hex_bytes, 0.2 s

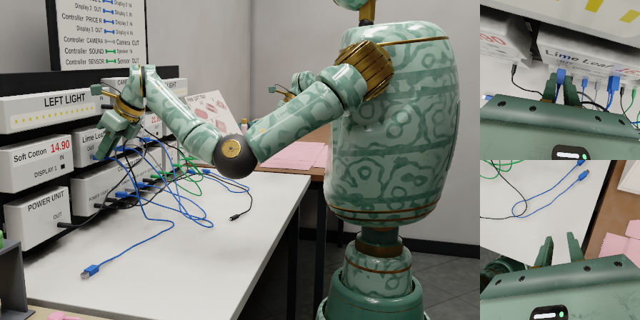R 116 270 1631, -52 85 -12, -24 -1 97, 28. L -328 232 1102, -53 83 15, 28 0 96, 15. Base. Camera 425, 0 22 98, 100 0 0

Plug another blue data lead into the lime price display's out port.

800800800800800800BFD8367FD8217FA8097FDFFF800800800
